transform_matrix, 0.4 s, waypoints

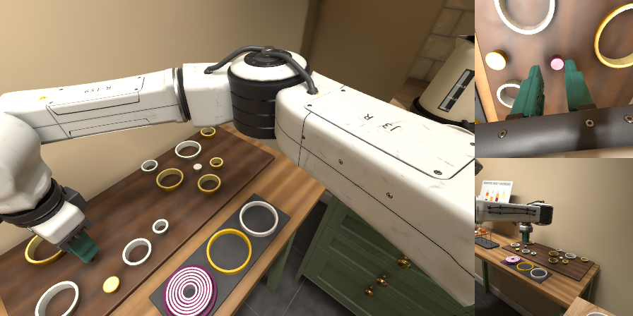R 826 240 60, -1 -1 -100, 90 44 -1, 29. Base. Camera 507 144 459, 56 -45 -69, -63 -78 0
matrix: -0.437 0.899 -0.005 0.826 0.899 0.437 -0.011 0.240 -0.008 -0.010 -1.000 0.060; gripper: 0.029
base: 0.000 0.000 0.000

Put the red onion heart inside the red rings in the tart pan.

matrix: -0.437 0.899 0.000 0.830 0.899 0.437 -0.001 0.242 -0.001 0.000 -1.000 0.056
